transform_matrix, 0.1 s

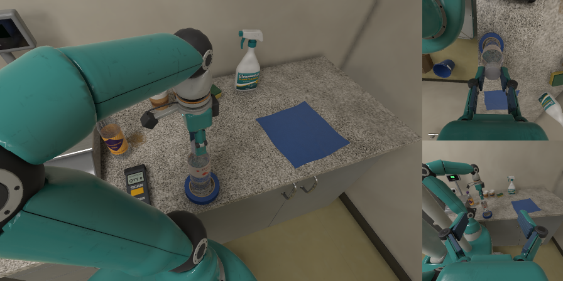R 311 -111 456, -6 99 -12, 99 5 -12, 96. L 155 388 241, 1 1 -100, -5 100 1, 32. Camera 84 72 658, 20 59 -78, 95 -31 0
right matrix: 0.115 0.991 -0.061 0.311 0.130 0.046 0.990 -0.111 0.985 -0.122 -0.124 0.456; gripper: 0.096
left matrix: -0.999 -0.047 0.008 0.155 -0.046 0.999 0.011 0.388 -0.008 0.011 -1.000 0.241; gripper: 0.032

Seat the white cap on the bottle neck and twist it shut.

right matrix: 0.115 0.991 -0.061 0.311 0.130 0.046 0.991 -0.111 0.985 -0.122 -0.123 0.456
left matrix: -0.999 -0.046 0.009 0.155 -0.046 0.999 0.012 0.387 -0.009 0.012 -1.000 0.241; gripper: 0.020
